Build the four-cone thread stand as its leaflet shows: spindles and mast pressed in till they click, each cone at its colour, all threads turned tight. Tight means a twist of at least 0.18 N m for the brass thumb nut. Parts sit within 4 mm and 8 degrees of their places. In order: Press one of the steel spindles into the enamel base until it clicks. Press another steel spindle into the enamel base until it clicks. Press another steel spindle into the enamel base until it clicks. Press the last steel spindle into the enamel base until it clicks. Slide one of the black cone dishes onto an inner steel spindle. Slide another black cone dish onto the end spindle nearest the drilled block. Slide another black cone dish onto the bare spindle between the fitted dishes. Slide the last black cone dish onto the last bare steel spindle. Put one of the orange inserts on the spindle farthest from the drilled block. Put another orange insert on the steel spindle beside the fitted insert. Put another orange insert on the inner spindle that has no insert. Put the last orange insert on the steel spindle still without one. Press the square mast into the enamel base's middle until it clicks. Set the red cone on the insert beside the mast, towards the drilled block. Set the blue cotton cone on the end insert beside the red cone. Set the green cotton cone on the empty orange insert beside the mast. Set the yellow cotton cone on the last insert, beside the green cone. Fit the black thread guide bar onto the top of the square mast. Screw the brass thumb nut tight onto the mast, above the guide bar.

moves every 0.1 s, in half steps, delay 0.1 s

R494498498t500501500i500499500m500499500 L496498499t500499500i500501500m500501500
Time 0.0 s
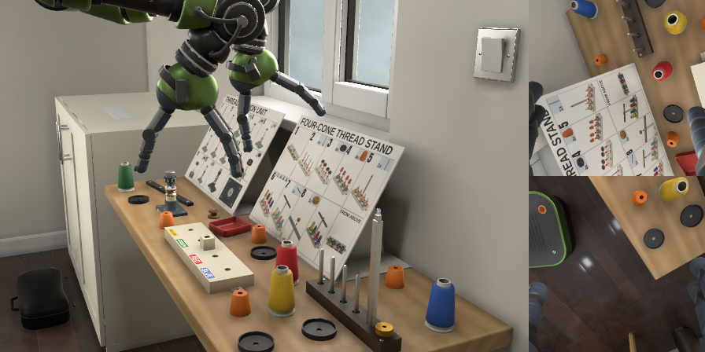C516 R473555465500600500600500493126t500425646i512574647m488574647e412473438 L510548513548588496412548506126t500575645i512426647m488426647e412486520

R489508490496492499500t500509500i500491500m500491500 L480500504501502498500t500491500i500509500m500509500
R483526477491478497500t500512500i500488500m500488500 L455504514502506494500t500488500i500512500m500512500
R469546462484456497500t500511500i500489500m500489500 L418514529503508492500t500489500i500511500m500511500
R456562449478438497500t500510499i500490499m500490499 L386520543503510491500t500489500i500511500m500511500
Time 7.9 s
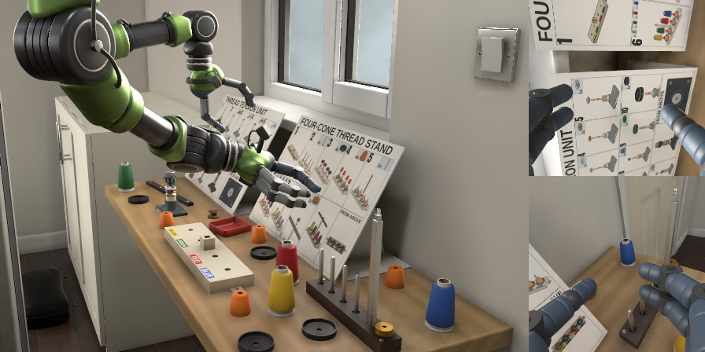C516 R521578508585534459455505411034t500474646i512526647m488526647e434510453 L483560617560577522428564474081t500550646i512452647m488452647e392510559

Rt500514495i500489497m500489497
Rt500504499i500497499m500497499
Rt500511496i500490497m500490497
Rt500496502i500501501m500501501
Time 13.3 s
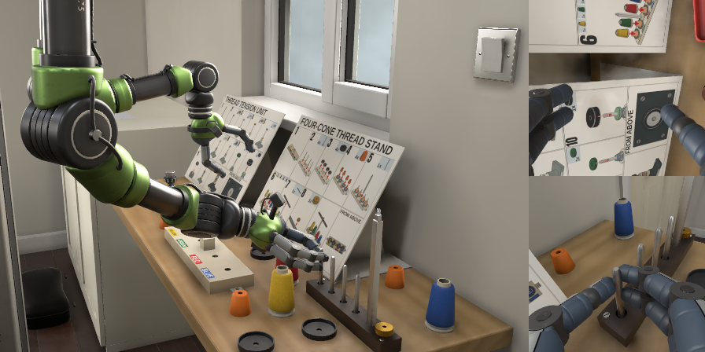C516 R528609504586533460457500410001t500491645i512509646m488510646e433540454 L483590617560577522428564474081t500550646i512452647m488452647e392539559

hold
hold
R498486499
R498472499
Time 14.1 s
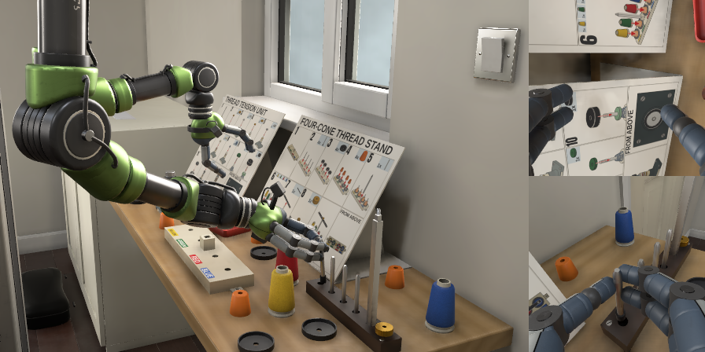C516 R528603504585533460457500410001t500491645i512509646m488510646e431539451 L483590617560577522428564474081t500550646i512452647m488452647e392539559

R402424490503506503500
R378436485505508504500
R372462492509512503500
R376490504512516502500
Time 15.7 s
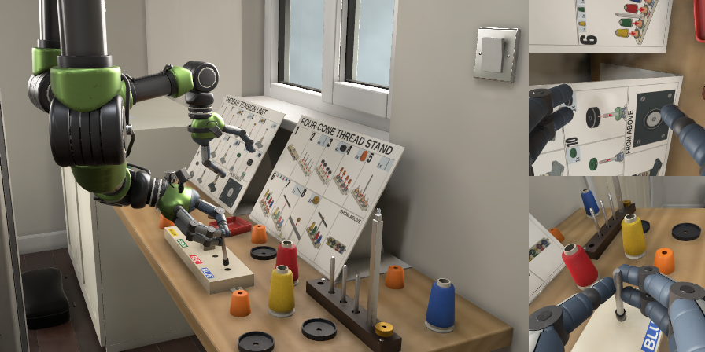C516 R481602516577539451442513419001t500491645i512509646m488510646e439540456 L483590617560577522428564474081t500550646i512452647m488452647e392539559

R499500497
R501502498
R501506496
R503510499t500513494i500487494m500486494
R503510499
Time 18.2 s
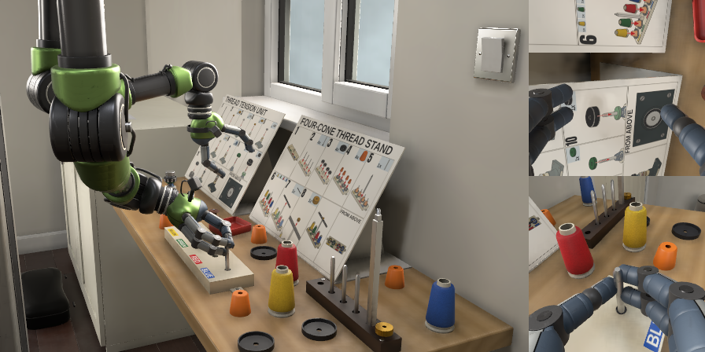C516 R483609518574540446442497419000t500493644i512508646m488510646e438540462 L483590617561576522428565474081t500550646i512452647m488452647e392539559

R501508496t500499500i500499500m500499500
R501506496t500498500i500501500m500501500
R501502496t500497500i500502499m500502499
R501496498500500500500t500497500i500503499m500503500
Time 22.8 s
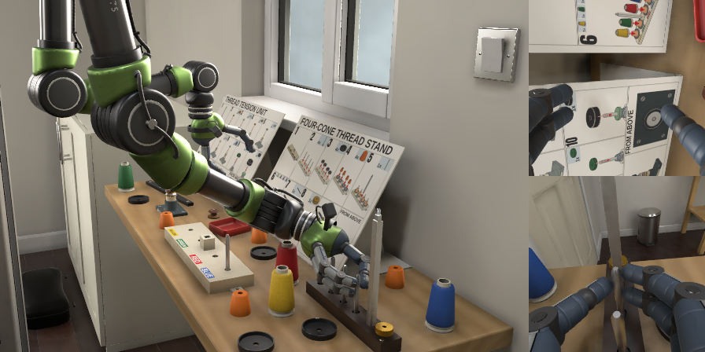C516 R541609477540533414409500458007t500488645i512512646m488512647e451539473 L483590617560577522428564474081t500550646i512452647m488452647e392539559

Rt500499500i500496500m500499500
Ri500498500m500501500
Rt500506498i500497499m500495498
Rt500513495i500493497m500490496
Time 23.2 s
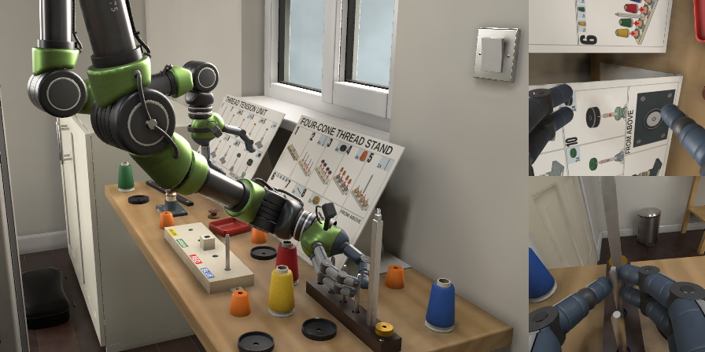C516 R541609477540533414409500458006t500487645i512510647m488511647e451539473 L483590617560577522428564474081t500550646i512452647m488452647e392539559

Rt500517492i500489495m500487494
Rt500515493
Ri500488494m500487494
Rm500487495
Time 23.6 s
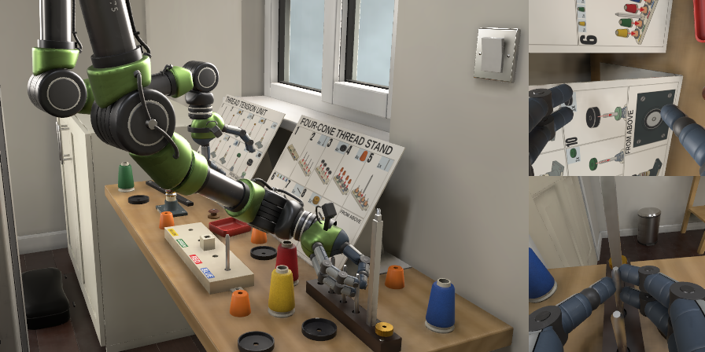C516 R541609477540533414409500458002t500491644i512509646m488509646e451539473 L483590617560577522428564474081t500550646i512452647m488452647e392539559

hold
hold
R499486497
R499472497
R496462499500498500500
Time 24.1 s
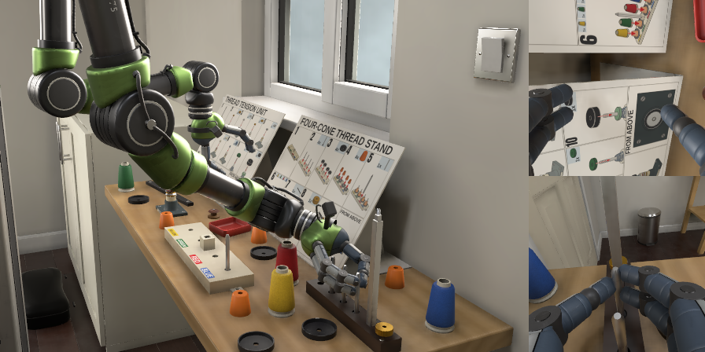C516 R541608477540533414409500458001t500491644i512509646m488509646e451539472 L483590617560577522428564474081t500550646i512452647m488452647e392539559

R488456498501494498500
R463446502501484498500
R433434509503474499500
R406422522504464499500
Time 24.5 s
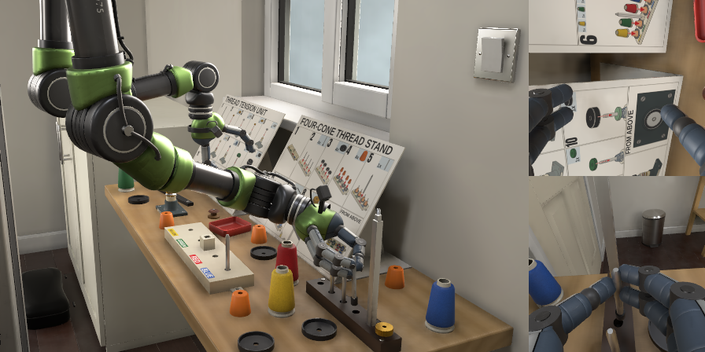C516 R538600478545533417412501452001t500491644i512509646m488509647e443540466 L483590617560577522428564474081t500550646i512452647m488452647e392539559

R391414539505458498500
R389418559507452498500
R394426575507450498500
R400440593506446500500
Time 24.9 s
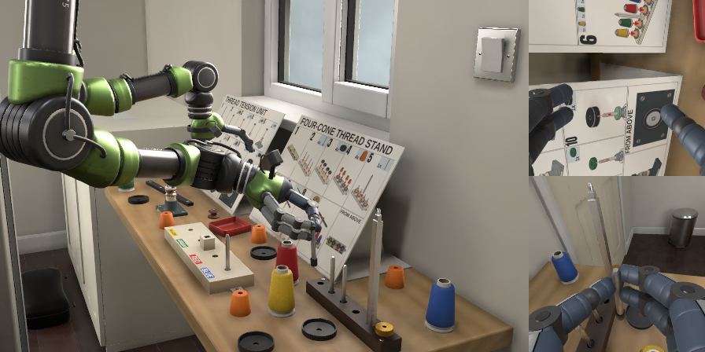C516 R519585487566536434428504431001t500491644i512509646m488509647e427538445 L483590617561576522428564474081t500550646i512452647m488452647e392539559

R405454605506442500500
R408474614506438500500
R409492617506436500500
R407514612506432500500
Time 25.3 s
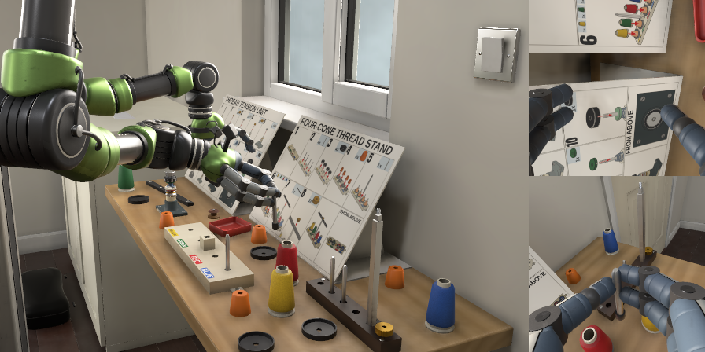C516 R503578506585538463457507410001t500491644i512509646m488509647e431534431 L483590617560577522428564474081t500550646i512452647m488452647e392539559

R403536602506432500500
R395562582506432502500
R394580561506436502500
R407588538503444503500
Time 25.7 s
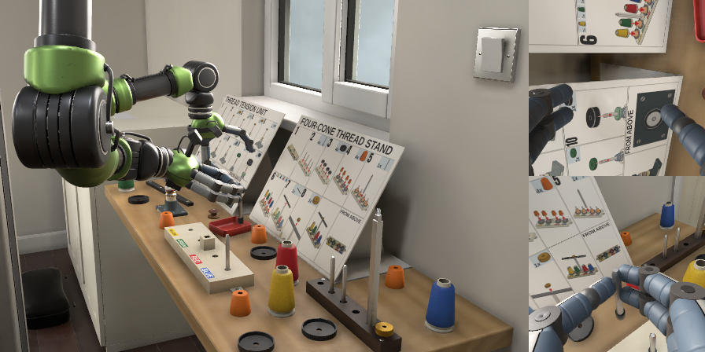C516 R486585525592539501497510401001t500491644i512509646m488509647e440533427 L483590617560577522428564474081t500550646i512452647m488452647e392539559

R428588519503454503500
R460576512501470503500
R487560508501482503500
R499534508
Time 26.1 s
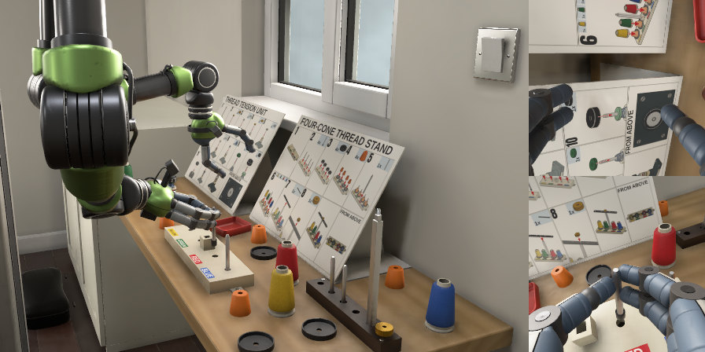C516 R475599529588539525522512403001t500491644i512509646m488509647e447533427 L483590617560577522428564474081t500550646i512452647m488452647e392539559

R501516503
hold
hold
hold
hold
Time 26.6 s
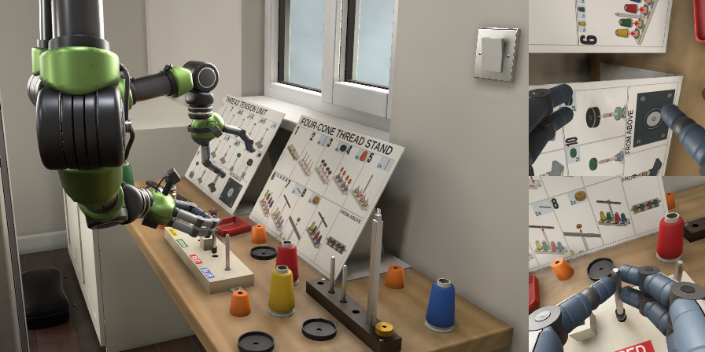C516 R475602530587540527524512404001t500491644i512509646m488509647e446534428 L483590617560576522428564474081t500550646i512452647m488452647e392539559

hold
R498500499
R500504500
R502508501
R504510501
R501510503
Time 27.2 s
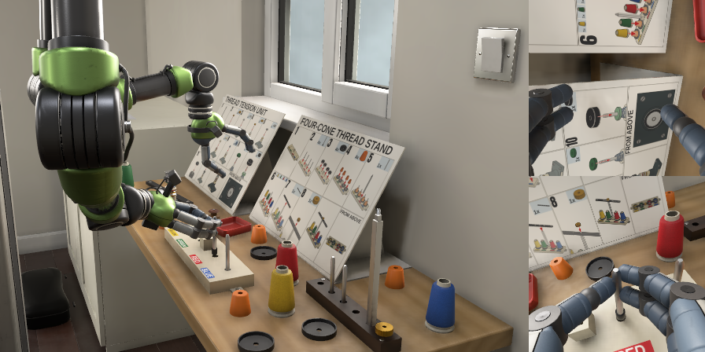C516 R476603530587540527524512404001t500491644i512509646m488509647e445534429 L483590617560577522428564474081t500550646i512452647m488452647e392539559

R501510503t500513494m500487494
R499510502498500499500
R498506506492500497500
R495502509484500497500
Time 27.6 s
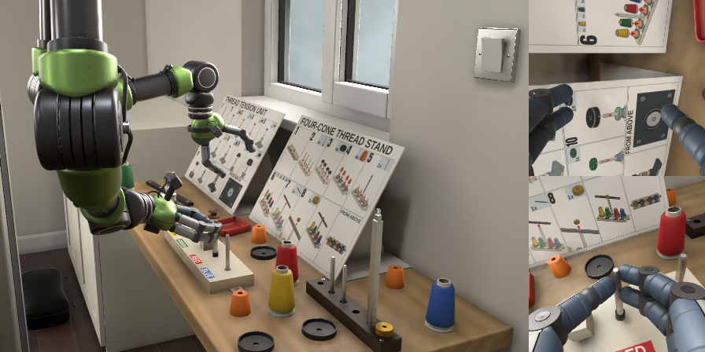C516 R476605531588540527524512404001t500491644i512509646m488509646e445534430 L483590617560577522428564474081t500550646i512452647m488452647e392539559

R494502511480500495500
R494504511480500495500
R496504507486500497500
hold
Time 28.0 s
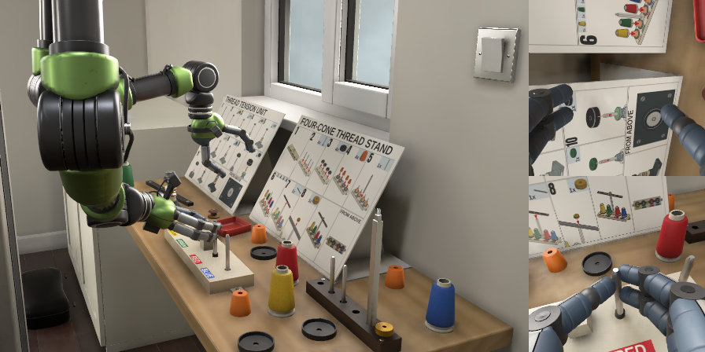C516 R475606532589540522524500403001t500491644i512509646m488509646e444535432 L483590617560577522428564474081t500550646i512452647m488452647e392539559

hold
R500498500
hold
R498500499t500516493i500486494m500484493
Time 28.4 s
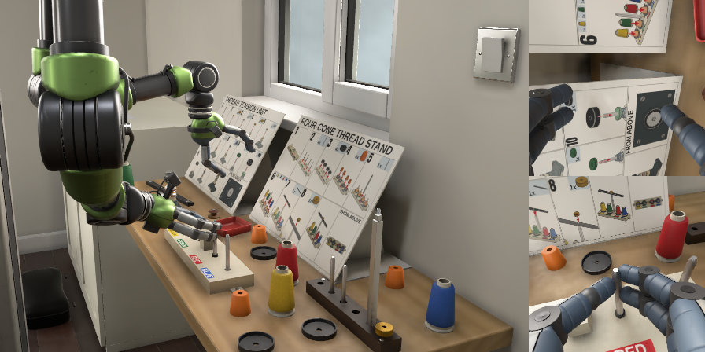C516 R475606533589541522524498403001t500491644i512509646m488509646e444535433 L483590617560577522428564474081t500550646i512452647m488452647e392539559

R498508499t500523487i500480490m500479488
R498518499m500478488
R500522500t500524486
R498520499
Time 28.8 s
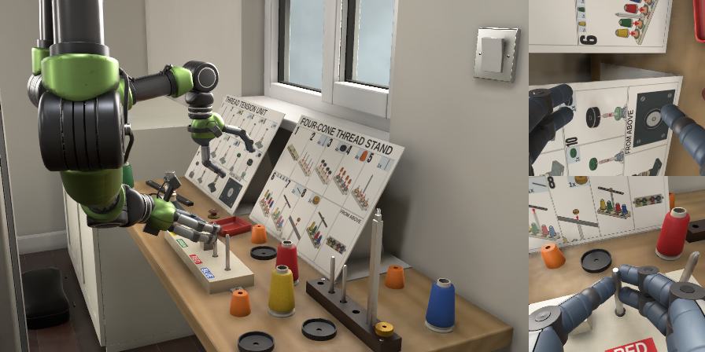C516 R475608533589541522524498403000t500491644i512509646m488508646e444536434 L483590617560576522428564474081t500550646i512452647m488452647e392539559

R499518497
R501516498t500524486m500479490
hold
hold
Rt500518490i500484492m500485493
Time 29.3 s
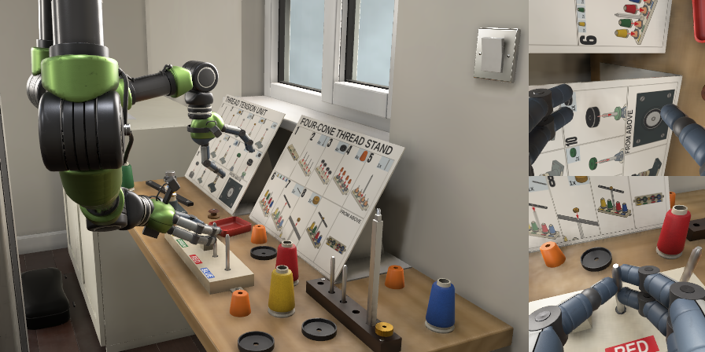C516 R475609533589540522524498403000t500492643i512510646m488507645e444536435 L483590617561576522428564474081t500550646i512452647m488452647e392539559

R503508499t500506497i500494498m500495498
R503506497t500499500i500501500m500501500
R503504497500500500500t500498500i500502500m500502500
R503500499t500497500i500503499m500503500
R498496499t500496500i500504500m500504501
R482488496t500494501i500505500m500507501
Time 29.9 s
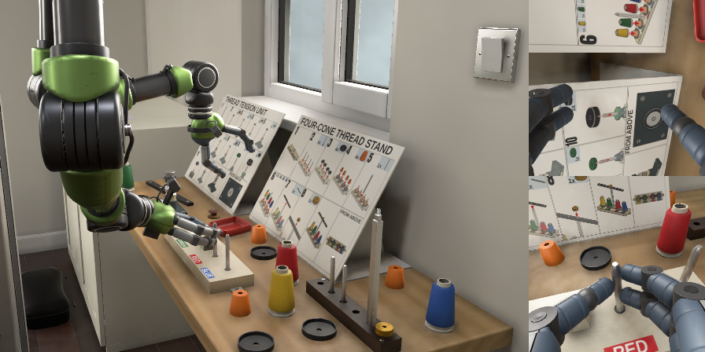C516 R475609533589541522524498403005t500488644i512512646m488510645e444536435 L483590617560577522428564474081t500550646i512452647m488452647e392540559

R465478490501504503500t500493501i500505500m500508501
R458468481502518511500t500495501m500506501
R464458475503536522500i500502500
R479450463505556534500
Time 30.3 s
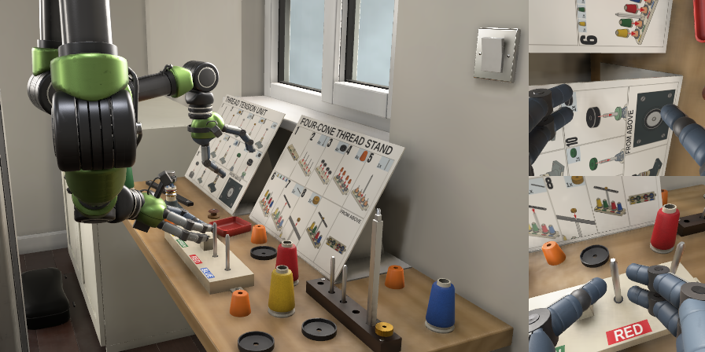C516 R470605531588544517518500402018t500482645i512517646m488517646e447536434 L483590617560576522428564474081t500550646i512452647m488452647e392539559

R495444454507570542500
R509442444512580546500
R518446441513584547500
R525454439515586543500
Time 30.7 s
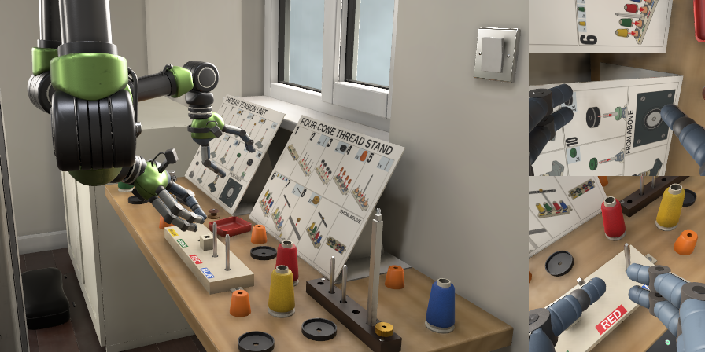C516 R469596521574566484475505403019t500481645i512518646m488518646e447535434 L483590617560576522428564474081t500550646i512452647m488452647e392539559

R529462440515588541500
R531470441518588540500
R533476442519588536500
R534482444518590534500
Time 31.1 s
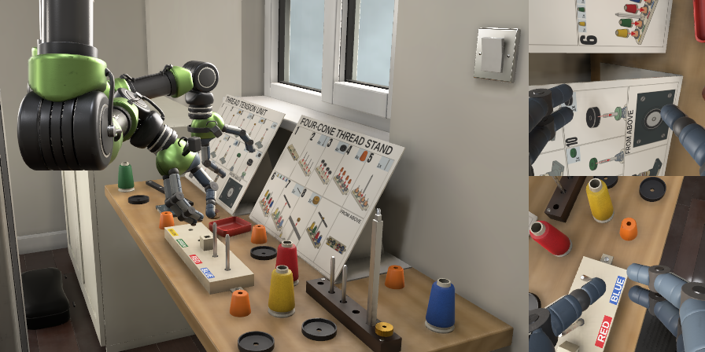C516 R473590510538584462428501430019t500481645i512518646m488518646e439536433 L483590617560576522428564474081t500550646i512452647m488452647e392539559

R536486445517590531500
R539490448517590529500
R539494448518590527500
R538498450518590527500
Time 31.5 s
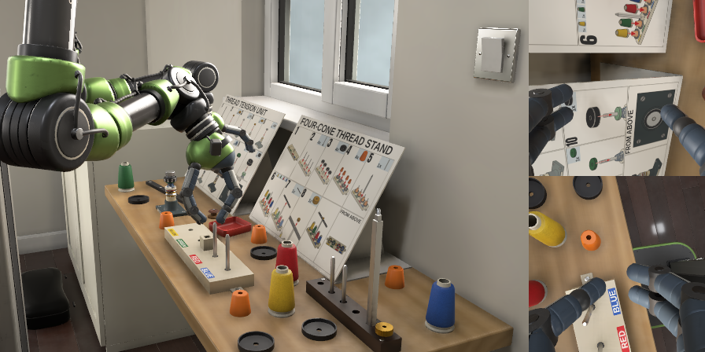C516 R478588500497592462403488478019t500481645i512518646m488518646e429537438 L483590617560576522428564474081t500550646i512452647m488452647e392539559

R538500452516590527500
R538504452515592524500
R539506454513592524500
R539508454513590524500
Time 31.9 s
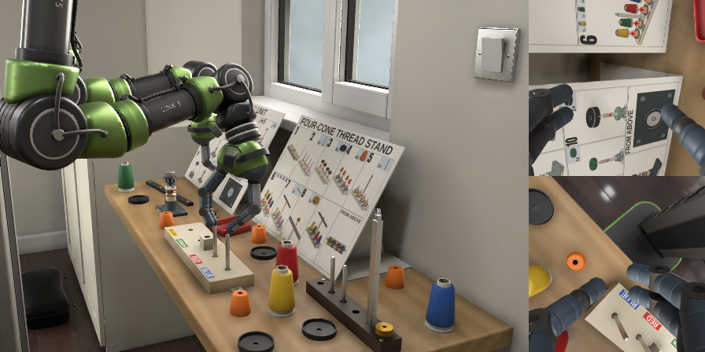C516 R484588492465592484409471531019t500481645i512518646m488518646e424538448 L483590617560576522428564474081t500550646i512452647m488452647e392539559

R538510456513590524500
R536512457513590524500
R537514460512590525500
R540516463513590524500
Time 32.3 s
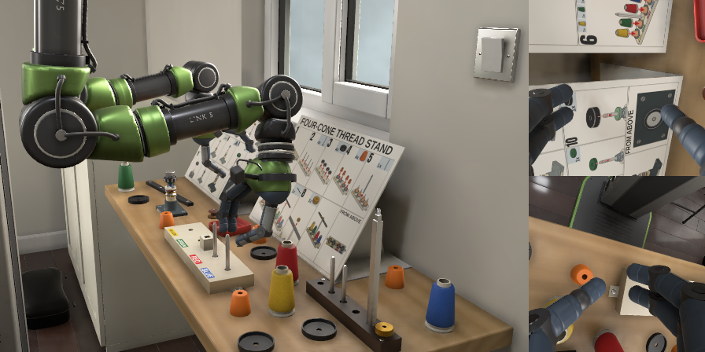C516 R491590486451585517445455570019t500481645i512518646m488518646e427539457 L483590617560577522428564474081t500550646i512452647m488452647e392539559

R545518463514590522500
R552524465515590518500
R559528465516590516500
R562532468518590517500
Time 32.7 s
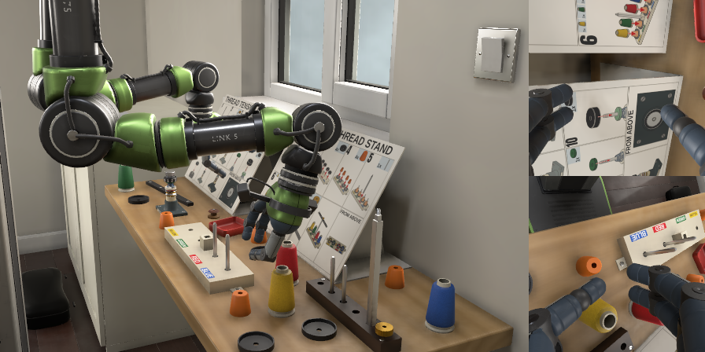C516 R500594480459575552497443582019t500481645i512518646m488518646e435540461 L483590617560577522428564474081t500550646i512452647m488452647e392539559

R557532469518590517500
R554530472519590519500
R549526475521588524500
R544524477524586527500
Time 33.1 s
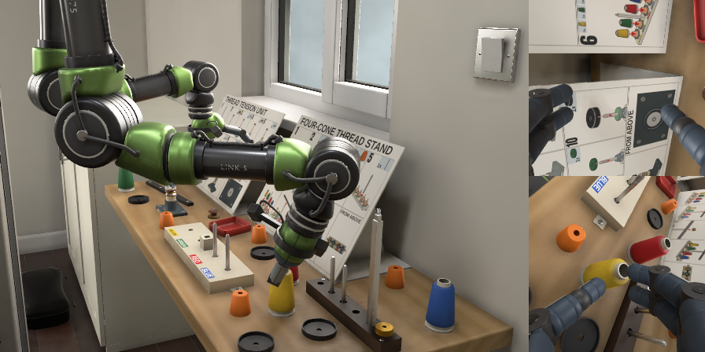C516 R511599475488564576546436562019t500481645i512518646m488518646e442540461 L483590617560577522428564474081t500550646i512452647m488452647e392539559

R538522481528584531500
R532518486530582536500
R527516490533578539500
R521514495539574541500
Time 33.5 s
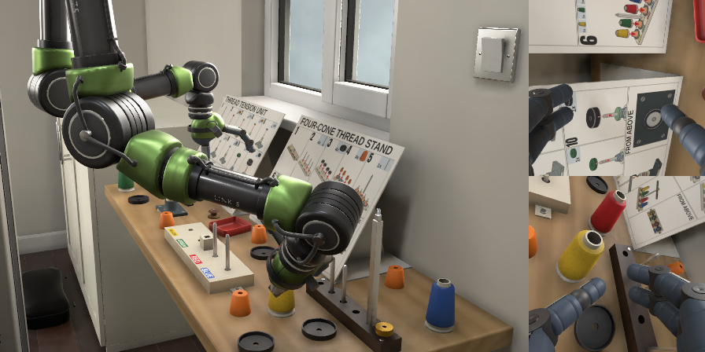C516 R519603472519550584581443516019t500481645i512518646m488518646e445540459 L483590617560577522428564474081t500550646i512452647m488452647e392539559

R516512501544572543500
R514510509548568544500
R516508516551566543500
R523512519552564535500
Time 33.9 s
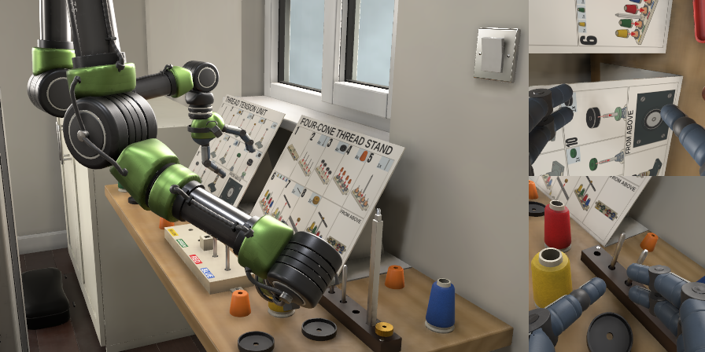C516 R523605473545536582588469465019t500481645i512518646m488518646e446540457 L483590617560577522428564474081t500550646i512452647m488452647e392539559

R531514521550562528500
R532514524536546519500
R529512525522530510500
R519506517509514503500
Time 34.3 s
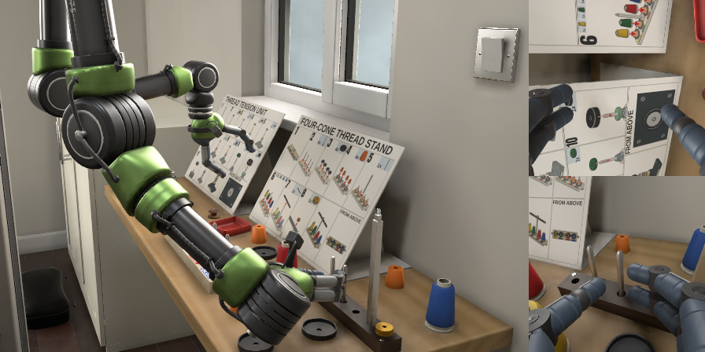C516 R529607477566524571573498432019t500481645i512518646m488518646e446540458 L483590617560577522428564474081t500550646i512452647m488452647e392539559

R507502509
hold
hold
hold
hold
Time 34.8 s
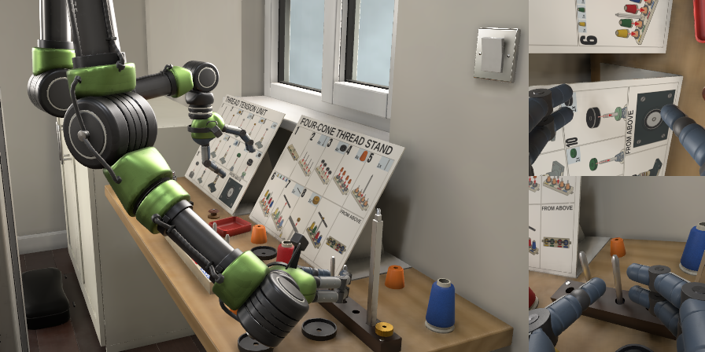C516 R531608478569522569571500429019t500481645i512518646m488518646e446540458 L483590617560576522428564474081t500550646i512452647m488452647e392539559

R512504515
R524506527
R528506531
R521506524
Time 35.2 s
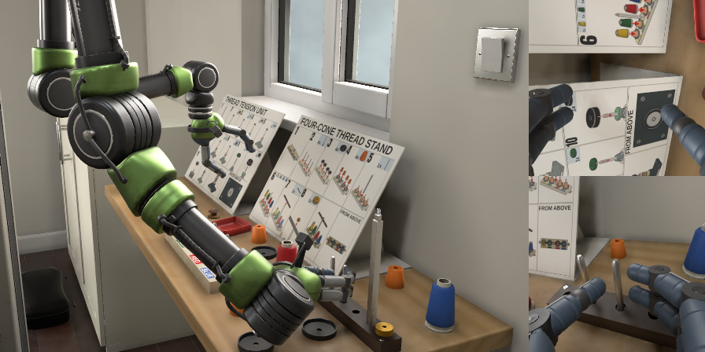C516 R534609481569523569571500429019t500481645i512518646m488518646e448539457 L483590617560577522428564474081t500550646i512452647m488452647e392539559

R512502515
hold
hold
Rt500503500i500497500m500496500
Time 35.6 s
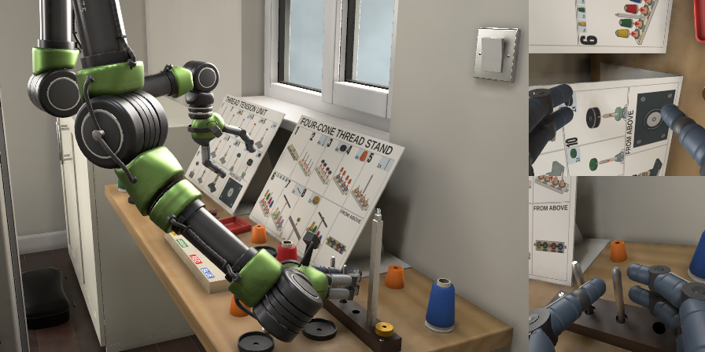C516 R536609484569522569571500429019t500481645i512518646m488518646e451539457 L483590617560577522428564474081t500550646i512452647m488452647e392539559

R498500499i500496500
Rt500504500i500496500m500495500
Rt500504500i500496500m500495500
Ri500496500m500495500
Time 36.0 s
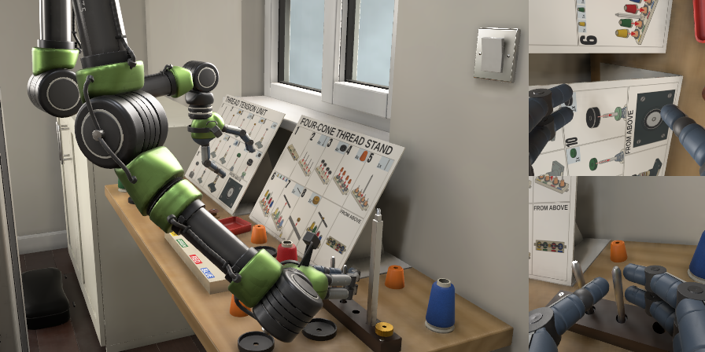C516 R536609484569522569571500429012t500485645i512514646m488513646e451539457 L483590617560577522428564474081t500550646i512452647m488452647e392539559

Rt500504500i500496500m500495500
Rt500504500i500496500m500495500
Rt500499500i500495500m500500499
Rt500498500i500495500m500500499
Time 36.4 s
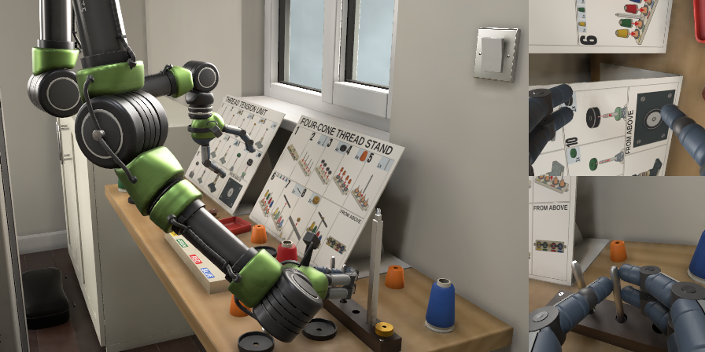C516 R536609484569522569571500429005t500488645i512510647m488510647e451539457 L483590617560577522428564474081t500550646i512452647m488452647e392539559

Rt500504499i500498499m500496499
Rt500512495i500496497m500491497
Rt500517493i500492496m500488496
Ri500490495m500487494
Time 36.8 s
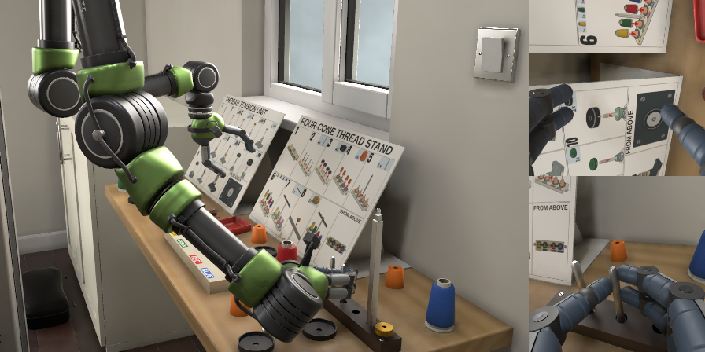C516 R536609484569523569571500429003t500489645i512509646m488509647e451539457 L483590617560577522428564474081t500550646i512452647m488452647e392539559

Ri500489495m500486494
hold
hold
R498486499
R498472499
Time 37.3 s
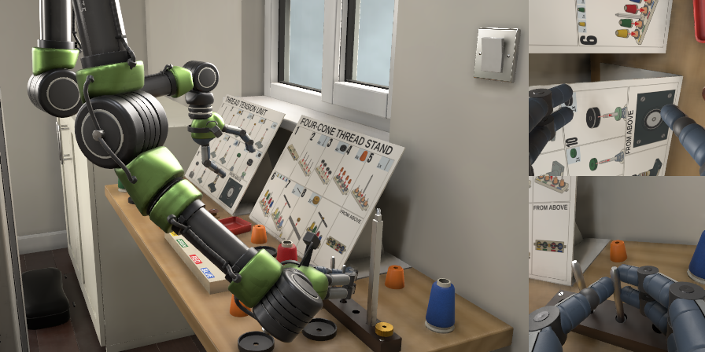C516 R536609484569523569571500429002t500490644i512508646m488509647e451539457 L483590617560577522428564474081t500550646i512452647m488452647e392539559

R499464502
R500462506
R509462522502496501500
R517460544501494503500
